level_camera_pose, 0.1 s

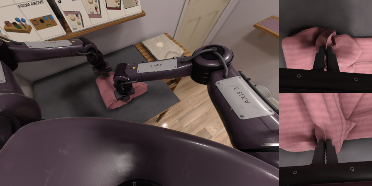R -95 591 282, -11 98 18, 89 1 46, 4. L -245 590 465, -1 98 22, 93 -7 37, 4. Base. Head 11 62. Camera 659, 0 88 47, 100 0 0
R476648321489598518589501546004 L439648366499598522593493537004 B500500500 E500500

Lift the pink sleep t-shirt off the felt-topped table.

R475649320488598517589503546004 L437649366497598522593494537004
